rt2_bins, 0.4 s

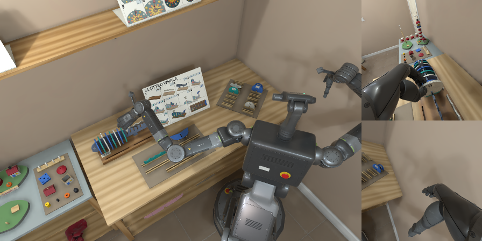R 406 -156 398, 0 0 -100, 100 0 0, 96, tips 15 -12 123, 21 106 124, 4 106 125, -13 107 122, -28 104 102. L -52 858 210, 22 34 -91, 81 -59 -3, 1, tips 15 -37 124, 24 -54 125, 6 -54 125, -10 -43 56, -22 -41 51. Base. Camera -738 172 1360, 56 26 -79, 37 -93 -4

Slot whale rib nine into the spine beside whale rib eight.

0 128 128 128 128 128 128 0 128 128 128 128 128 128 128 128 128 128 128 128 128 128 128 129 128 124 127 130 130 255 128 128 128 128 128 128 128 128 128 128 128 128 128 128 128 128 128 128
